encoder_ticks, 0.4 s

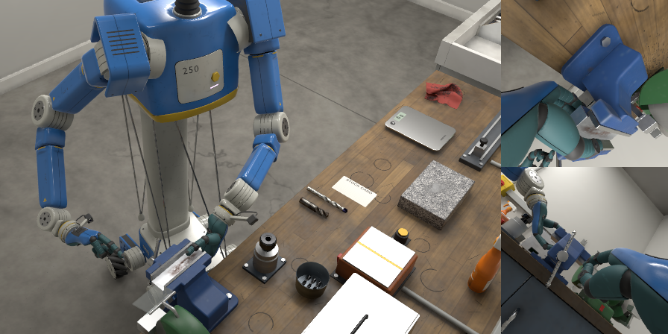R joints -37 30 10 89 -14 49 44, 345 -424 881, 81 22 -54, 52 14 84, 0, tips 33 78 95, 29 109 122, 5 40 64. L joints 32 -1 -46 76 54 -40 145, 515 -277 982, 23 -96 17, -2 17 99, 37, tips 15 -21 125, 21 -72 125, 4 -73 125. Torso joints 728. Base. Camera 1278 -727 2127, -57 47 -68, 58 81 7
1631,2387,2162,3064,1884,2608,2553,0,33,78,95,29,109,122,5,40,64,2408,2034,1528,2915,2667,1588,3695,37,15,-21,125,21,-72,125,4,-73,125,728,0,0,2048

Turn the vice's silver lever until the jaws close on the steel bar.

1633,2386,2162,3061,1884,2610,2552,0,32,78,94,30,109,122,5,40,64,2323,2142,1541,3090,2666,1536,3716,37,15,-21,125,21,-72,125,4,-73,125,728,0,0,2048
